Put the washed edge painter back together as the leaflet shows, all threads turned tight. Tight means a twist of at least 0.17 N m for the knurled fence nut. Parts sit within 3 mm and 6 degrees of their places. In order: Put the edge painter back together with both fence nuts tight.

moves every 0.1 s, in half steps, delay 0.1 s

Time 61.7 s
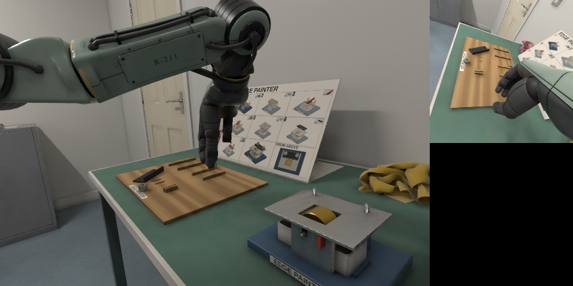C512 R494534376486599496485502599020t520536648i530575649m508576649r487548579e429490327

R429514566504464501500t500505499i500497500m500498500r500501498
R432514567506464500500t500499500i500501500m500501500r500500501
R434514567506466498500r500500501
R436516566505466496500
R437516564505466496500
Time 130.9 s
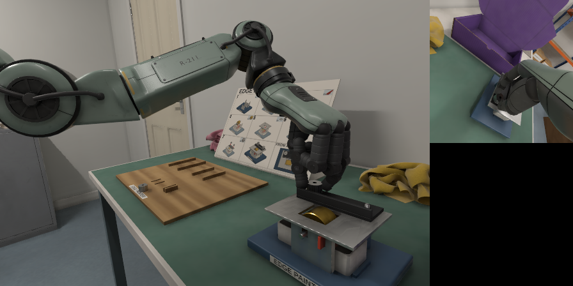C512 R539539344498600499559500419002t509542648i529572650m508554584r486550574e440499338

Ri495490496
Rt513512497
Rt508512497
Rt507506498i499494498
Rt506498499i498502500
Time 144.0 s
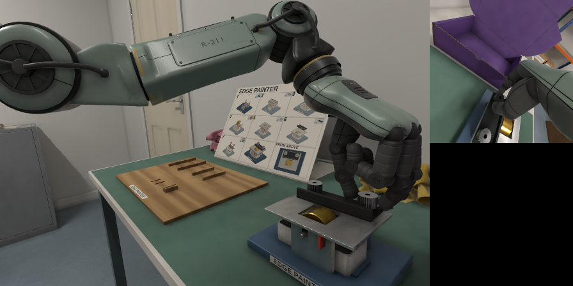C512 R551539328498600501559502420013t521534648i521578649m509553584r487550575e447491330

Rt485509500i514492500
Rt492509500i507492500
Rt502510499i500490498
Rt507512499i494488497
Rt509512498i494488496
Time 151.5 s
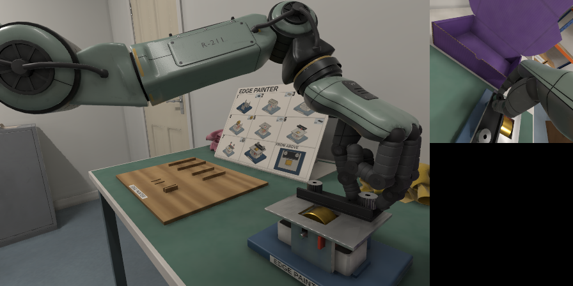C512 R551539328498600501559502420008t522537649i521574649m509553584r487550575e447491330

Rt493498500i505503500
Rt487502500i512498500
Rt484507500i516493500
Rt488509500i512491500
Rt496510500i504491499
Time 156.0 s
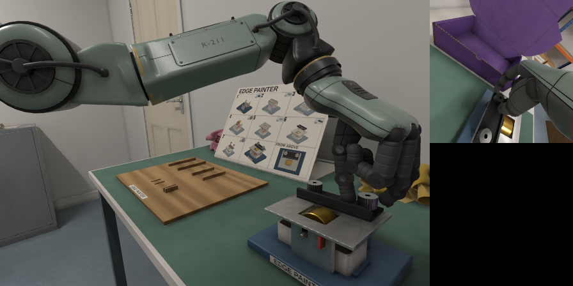C512 R551539328498600502559502420005t504539649i537572650m509553584r487550575e447491330

Rt510513498i494488496
Rt510508499i495492498
Rt510507498i495493497
Rt511507498i495493497
Rt511508497i494493496
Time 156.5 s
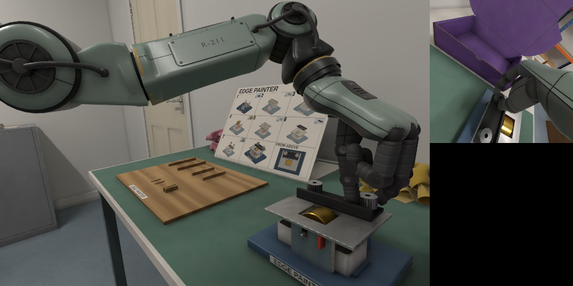C512 R551539328498600501559502420000t507543649i534568650m509553584r487550575e447491330

Rt512509497i494493496
Rt512510496i493492496
Rt512512496i494491496
Rt510513496
Rt508514496i498489497
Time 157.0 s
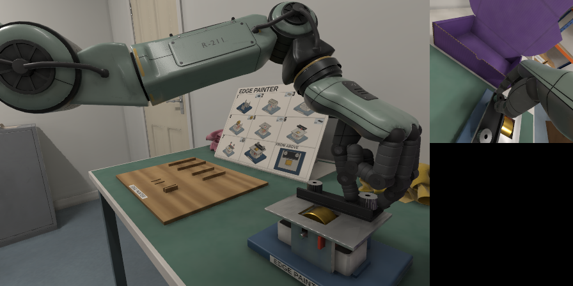C512 R551539328498600501559502420007t517537649i524573649m509553584r487550575e447491330

Rt502500499i498502500
Rt501496499i499505500
Rt500496500
Rt495497500i504503500
Rt488501500i510499500
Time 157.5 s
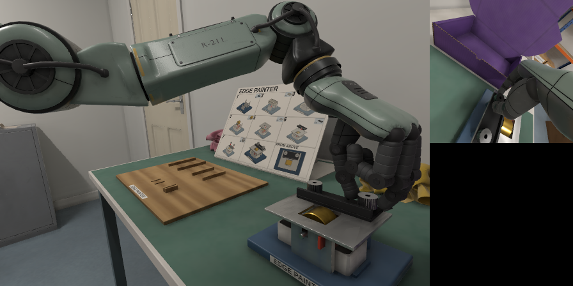C512 R551539328498600501559502420012t521534648i521578649m509553584r487550575e447491330

Rt484506500i515494500
Rt485509500i513492500
Rt494509500i506491499
Rt504511499i498490498
Rt508513498i493488497
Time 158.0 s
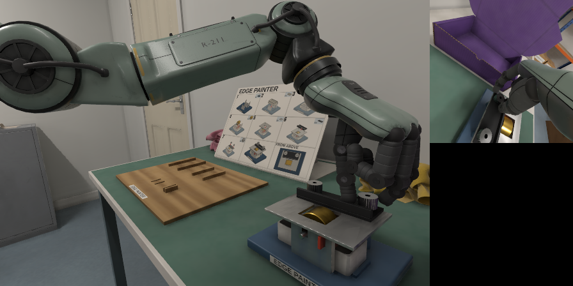C512 R551539328498600502559502420002t504540649i538571649m509553584r487550575e448491330

Rt511508499
Ri495493498
R499500498t511507499
Rt511508498i495493497
Rt512509497i494493496
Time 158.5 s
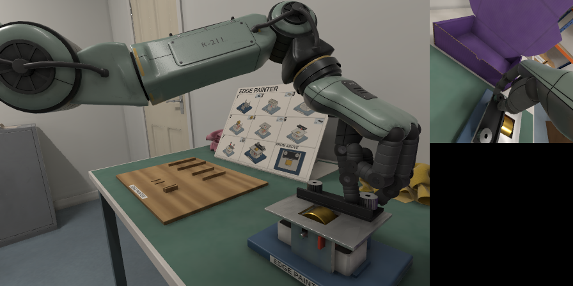C512 R551539328498600501559502420000t508542649i533568650m509553584r487550575e447491330

Rt512510496i493493496
Rt512511496i493491496
Rt510512496i494490496
Rt509513496
Rt503500499i498501500
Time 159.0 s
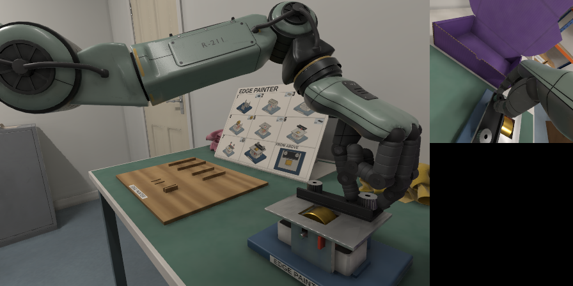C512 R551539328498600501559502420007t519537649i523573650m509553584r487550575e447491330

Rt500498499i499504500
Rt500496499i500505500
Rt497497500i501504500
Rt491499500i508501500
R500500500t485504500i514496500
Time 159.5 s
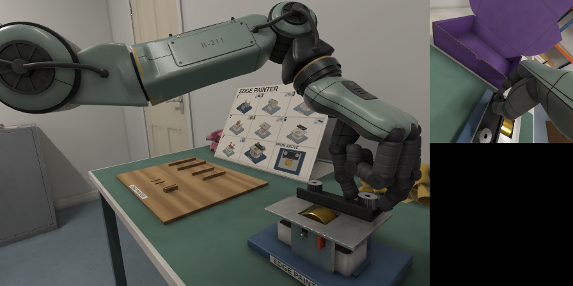C512 R551539328498600501559502420013t521534648i521579650m509553584r487550575e447491330

Rt484508500i515492500
Rt490509500i509491499
Rt500510500i501490499
Rt507512499i495488497
Rt509512498i493488497
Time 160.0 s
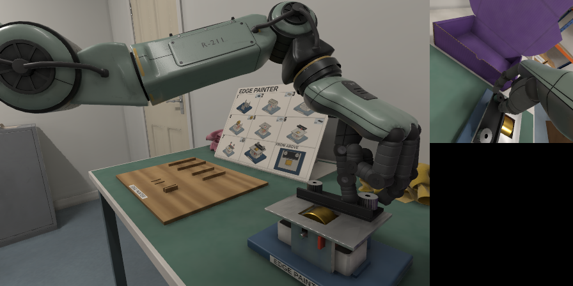C512 R551539328498600502559502420000t505542649i538569649m509553584r487550575e447491330

Rt510508499i494493497
Rt510507499
Rt511507498i495494497
Rt511508497i494493496
Rt512509496i493493496
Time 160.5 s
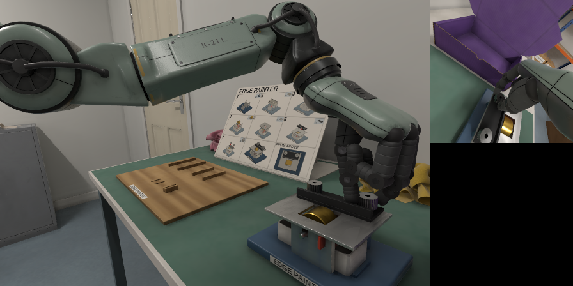C512 R551539328498600501559502420000t508542649i533568649m509553584r487550575e447491330

Rt512510496i493492496
Rt511512496i494490496
Rt510513496
Ri499489497
Rt501499499i499502500
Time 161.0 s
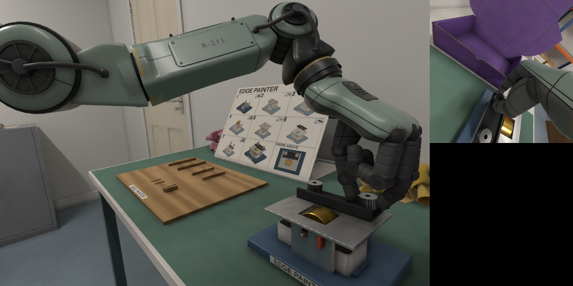C512 R551539328498600501559502420007t520537649i522574649m509553584r487550575e447491330

Rt500496499i499505500
Rt499496500i500505500
Rt493498500i505503500
Rt487502500i512498500
Rt483507500i515493500
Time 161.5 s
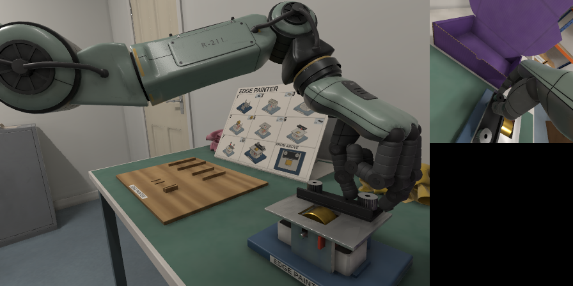C512 R551539328498600501559502420013t520533648i522579649m509553584r487550575e447491330

Rt488509500i512491500
Rt496509500i504491499
Rt505511499i497489498
Rt509512498i493488496
Rt510508499i494492497
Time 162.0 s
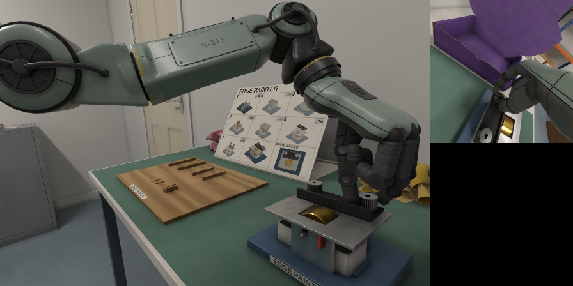C512 R551539328498600502559502420000t505543649i536567649m509553584r487550575e447491330

Rt510507499
Ri495494497
Rt511508498i494493497
Rt512509497i494493497
Rt513510496i494492496
